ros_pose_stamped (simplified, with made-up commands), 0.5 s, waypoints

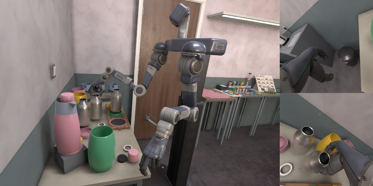R 557 -337 233, 0 0 -100, 96 -27 0, 62, tips 15 8 125, 23 85 125, 6 85 126, -10 40 66, -22 39 60. L 339 420 149, -1 0 -100, -78 -63 1, 58, tips 15 -10 124, 24 -84 125, 6 -84 125, -10 -40 66, -21 -39 59. Base. Camera 554 906 635, -28 -92 -29, -96 27 8
right_pose: {position: {x: 0.5570, y: -0.3372, z: 0.2333}, orientation: {x: -0.796, y: -0.606, z: 0.000, w: 0.001}}
right_gripper: {position: 0.0619}
right_thumb: {thumb_x: 0.0148, thumb_y: 0.0082, thumb_z: 0.1246}
right_index: {index_x: 0.0235, index_y: 0.0848, index_z: 0.1255}
right_middle: {middle_x: 0.0059, middle_y: 0.0854, middle_z: 0.1258}
right_ring: {ring_x: -0.0098, ring_y: 0.0402, ring_z: 0.0659}
right_little: {little_x: -0.0217, little_y: 0.0390, little_z: 0.0596}
left_pose: {position: {x: 0.3390, y: 0.4198, z: 0.1494}, orientation: {x: 0.902, y: -0.432, z: -0.003, w: 0.002}}
left_gripper: {position: 0.0584}
left_thumb: {thumb_x: 0.0148, thumb_y: -0.0102, thumb_z: 0.1243}
left_index: {index_x: 0.0239, index_y: -0.0836, index_z: 0.1253}
left_middle: {middle_x: 0.0062, middle_y: -0.0837, middle_z: 0.1249}
left_ring: {ring_x: -0.0097, ring_y: -0.0404, ring_z: 0.0657}
left_little: {little_x: -0.0211, little_y: -0.0389, little_z: 0.0595}
base: {forward: 0.0000, left: 0.0000, turn_left: 0.000}

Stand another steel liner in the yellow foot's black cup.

right_pose: {position: {x: 0.5565, y: -0.3374, z: 0.2199}, orientation: {x: -0.795, y: -0.606, z: 0.000, w: 0.001}}
right_gripper: {position: 0.0605}
right_thumb: {thumb_x: 0.0148, thumb_y: 0.0100, thumb_z: 0.1246}
right_index: {index_x: 0.0234, index_y: 0.0829, index_z: 0.1255}
right_middle: {middle_x: 0.0059, middle_y: 0.0834, middle_z: 0.1258}
right_little: {little_x: -0.0215, little_y: 0.0390, little_z: 0.0597}
left_pose: {position: {x: 0.3391, y: 0.4198, z: 0.1493}, orientation: {x: 0.902, y: -0.432, z: -0.002, w: 0.002}}
left_gripper: {position: 0.0589}
left_thumb: {thumb_x: 0.0146, thumb_y: -0.0102, thumb_z: 0.1243}
left_index: {index_x: 0.0238, index_y: -0.0833, index_z: 0.1253}
left_middle: {middle_x: 0.0062, middle_y: -0.0843, middle_z: 0.1249}
left_ring: {ring_x: -0.0097, ring_y: -0.0405, ring_z: 0.0658}
left_little: {little_x: -0.0208, little_y: -0.0389, little_z: 0.0595}
base: {forward: 0.0000, left: -0.0001, turn_left: 0.000}
